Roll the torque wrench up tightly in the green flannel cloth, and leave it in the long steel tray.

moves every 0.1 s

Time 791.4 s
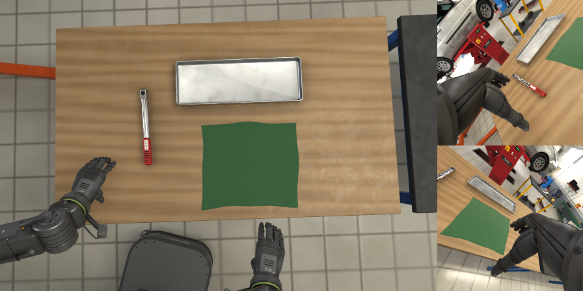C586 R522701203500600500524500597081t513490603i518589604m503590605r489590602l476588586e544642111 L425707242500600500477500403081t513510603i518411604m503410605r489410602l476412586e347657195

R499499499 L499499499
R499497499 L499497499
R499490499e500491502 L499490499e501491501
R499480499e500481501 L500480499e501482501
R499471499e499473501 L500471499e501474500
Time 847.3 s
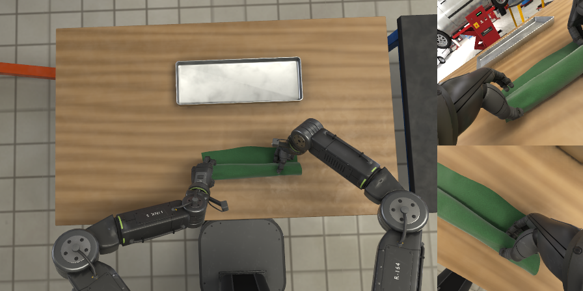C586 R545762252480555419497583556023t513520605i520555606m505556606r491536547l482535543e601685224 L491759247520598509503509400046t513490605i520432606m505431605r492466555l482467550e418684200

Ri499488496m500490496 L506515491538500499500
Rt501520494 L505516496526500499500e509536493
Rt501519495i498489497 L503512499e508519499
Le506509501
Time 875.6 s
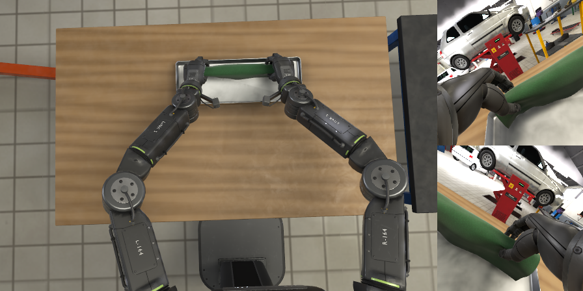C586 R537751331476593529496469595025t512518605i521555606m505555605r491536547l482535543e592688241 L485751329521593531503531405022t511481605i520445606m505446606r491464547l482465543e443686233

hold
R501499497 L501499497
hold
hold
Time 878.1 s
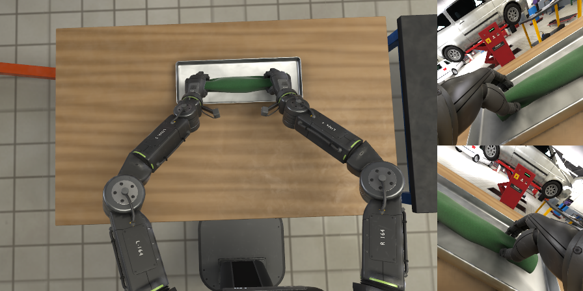C586 R537763322476595520496479598025t513520605i520558606m505557606r491536547l482535543e593691240 L485763320521595521504521402022t513479605i521444606m506444606r491464547l482465543e441690232

Lt502477493i498513496
hold
Lt502478493
Rt502524492i498486496m500488495 Lt502480494i498510497m499509496r500500501
R500501499t501511497i499496498m500498498r500500501l500500502 L500500499t501492498i499501499m499500498r500502502l501501503
R500500499t500494500i500509500m500510500r500498506l501498504 L500499499t500507500i500489500m500488500r500501504l501502506
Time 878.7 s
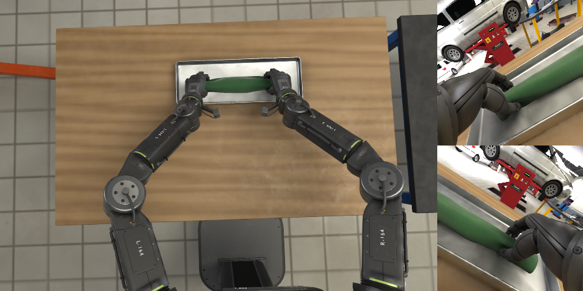C586 R537763322476595520496479598025t512520605i520558606m505557606r491536547l482535543e593691240 L485763320521595521504521402023t513479605i520444606m505444605r492465548l482465543e442690232

R500498499t500487500i500514499m500515499r500498507l501498506 L500498499t500514500i500484500m500484500r500502507l500501504
R500495499500500500500t500485500i500514499m500515499 L500495498t500516500i500485500m500485500
R501491498i500508499m500508499r500499503l500500503 L500491498t500510499i500492499m500493499l500500501
R501486498t500496500i500502500m500502500r500500502 L500486498t500503500i500498500m500498500r500500502l500500501
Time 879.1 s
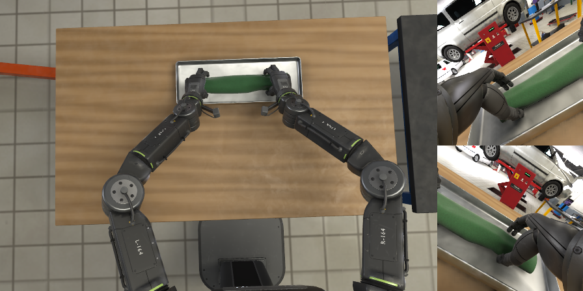C586 R537763322476595519496479598053t512507605i520572605m505573605r491534554l482533549e593691241 L485763320521595521504521402053t513493605i520428606m505428605r492467554l482466548e441689232

R501479498r500500501l500500501 L501479498l500500501e497482502
R501472497t500501500 L500473496i500501500l500500501
R504467492 L497468491
R508464484 L493465483
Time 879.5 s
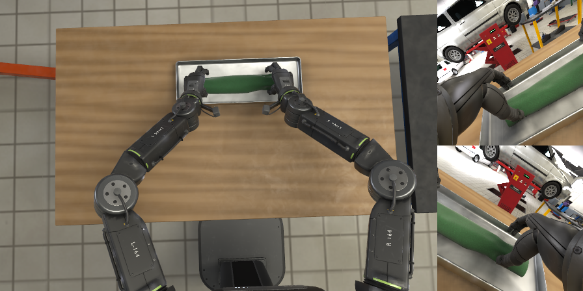C586 R537755321477595520496479598053t512506605i520572605m505572605r491534555l482533550e597686241 L485755319521595521505521402053t513494605i520428605m505428606r492466555l482466549e438683232

R513463473 L489463473
R518463465 L485463464
R521463460e542476485 L483463459e461475474
R522464459e541475482 L482464457e463474473
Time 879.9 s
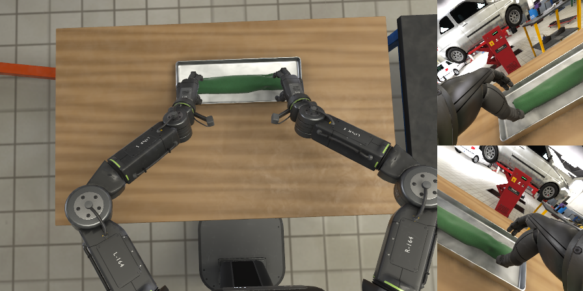C586 R542743312477595520496478598053t512507605i520572605m505572605r491534555l482533550e610678237 L481743309521595522505521402053t513493605i520428605m505428606r492466556l482466549e426676225

R522466459e539476480 L482465457
R520470463 L484470461
R516476471 L488476470
R510484480 L492484479
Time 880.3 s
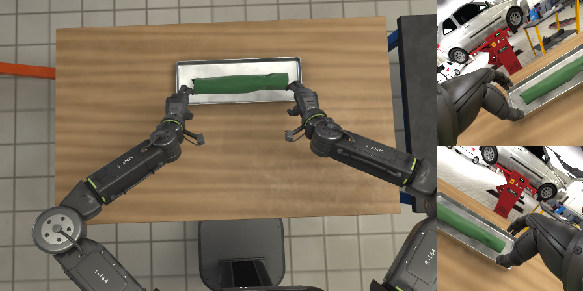C586 R549732300476595520496478598053t512507605i520572605m505572605r491534555l482533550e622671231 L475732297521595522505521402053t513493605i520428605m505428606r492466556l482466549e415669216

R506492489
L498497495
hold
R500499499
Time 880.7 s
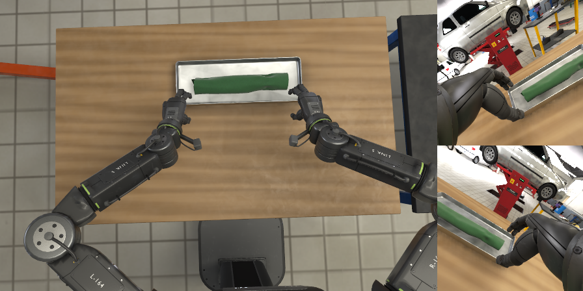C586 R550730297476595520496479598053t512507605i520572605m505572605r491534555l482533550e624670229 L474730294521595521504521402053t513493605i520428605m505428606r492466556l482466549e413668213

hold
hold
hold
R500499500
L500499500
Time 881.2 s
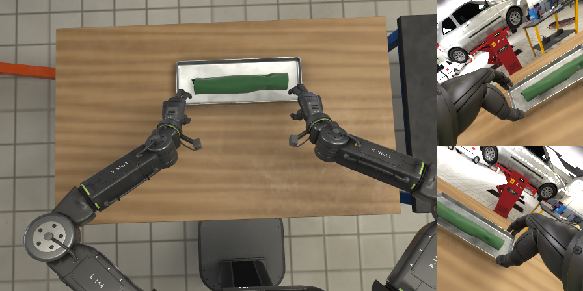C586 R550730297476595519496479598053t512507605i520572605m505572605r492534555l482533550e624670229 L474730294521595521504521402053t513493605i520428605m505428606r492466556l482466549e413668213

hold
hold
R500499499
hold
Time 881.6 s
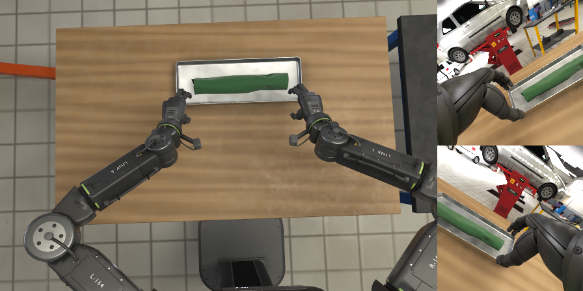C586 R550730298476595519496479598053t512507605i520572605m505572605r491534555l482533550e624670229 L474730294521595521504521402053t513493605i520428605m505428606r492466556l482466549e413668213

hold
hold
hold
hold
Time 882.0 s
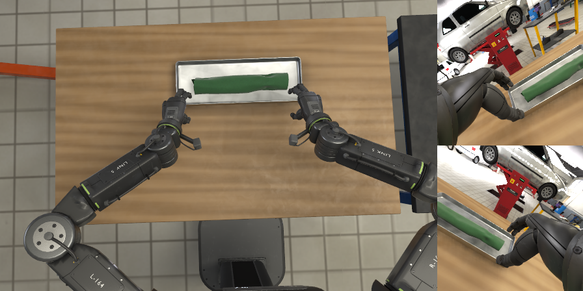C586 R550730298476595519496479598053t512507605i520572605m505572605r491534555l482533550e624670229 L474730295521595521504521402053t513493605i520428605m505428606r492466556l482466549e413668213

done
